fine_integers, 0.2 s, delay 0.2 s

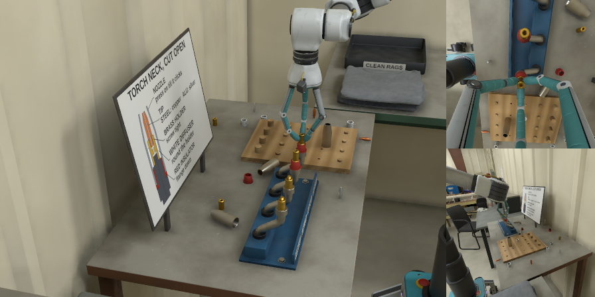R 477 98 167, 0 0 -100, 86 -51 0, 9, tips 0 -11 199, 10 6 199, -9 5 199. Base. Camera 394 1449 869, 18 -86 -48, -98 -20 -2
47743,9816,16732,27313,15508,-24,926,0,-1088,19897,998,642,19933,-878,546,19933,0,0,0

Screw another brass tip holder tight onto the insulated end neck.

47753,9907,16715,24802,19327,-73,1447,0,-1392,19918,1281,817,19958,-1114,654,19961,0,3,0
